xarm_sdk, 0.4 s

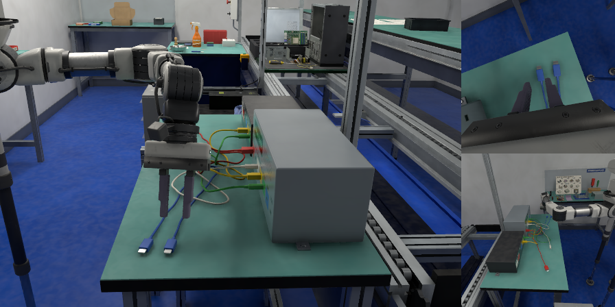R 679 -367 63, -6 -40 -91, -99 14 0, 29. Base. Camera 733 -1011 428, 6 93 -37, 100 -6 2
arm.set_servo_cartesian([679.2, -367.3, 62.6, 179.9, -24.1, -98.0])
arm.set_gripper_position(223)
base.move(0.0, 0.0, 0.0)

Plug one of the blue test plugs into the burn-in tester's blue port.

arm.set_servo_cartesian([674.4, -371.8, 57.1, 179.9, -24.1, -101.0])
base.move(0.3, 0.0, 0.0)
